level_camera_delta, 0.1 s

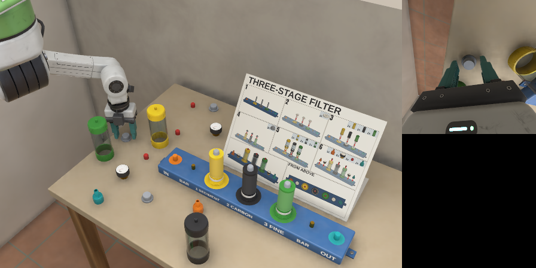R -291 980 1078, 0 100 -1, 100 0 -8, 50. Base. Camera 1002, -2 68 74, 100 3 0

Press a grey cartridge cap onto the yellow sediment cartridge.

R500504500500500500500 B500500500
